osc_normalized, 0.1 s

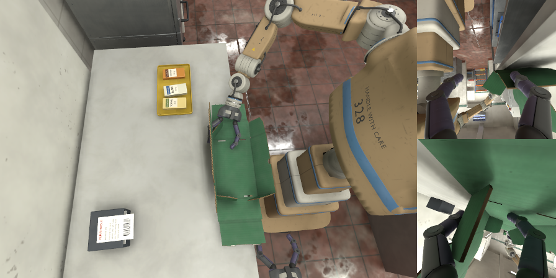R 474 -102 29, 34 78 -53, -93 22 -28, 78, tips 0 -47 146, 0 47 146. L 332 256 31, 0 -85 -52, 100 -2 4, 90, tips 0 54 146, 0 -53 147. Base. Camera 554 218 867, -4 -38 -93, -100 8 1

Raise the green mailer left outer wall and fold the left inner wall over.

[0.000, 0.000, 0.000, 0.000, 0.000, 0.000, -0.43, 0.000, 0.000, 0.000, 0.000, 0.000, 0.000, 0.019, -0.073, 0.077, 0.058, -0.068, 0.024, -0.47, 0.000, 0.000, 0.000, 0.000, 0.000, 0.000, 0.000, 0.000, 0.000]
